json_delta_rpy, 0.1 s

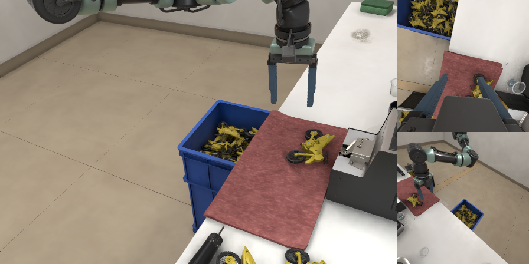R 505 -204 834, 4 -2 -100, 81 -59 5, 67. Camera 169 -836 1314, 15 77 -62, 96 -26 -9

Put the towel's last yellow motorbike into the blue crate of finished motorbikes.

{"arm": {"position": {"x": 2.1, "y": -20.9, "z": -0.9}, "rotation": {"roll": -0.1, "pitch": -0.2, "yaw": 0.6}}}
